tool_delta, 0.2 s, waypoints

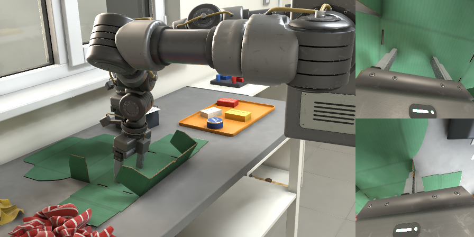R -173 482 1258, 0 100 0, 52 0 86, 2. L -157 531 1060, -18 98 11, 52 0 85, 89. Base. Camera 547, -1 34 94, 100 4 0

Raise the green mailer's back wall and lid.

R503500503499499500498 L498499513500499500501 B500500500
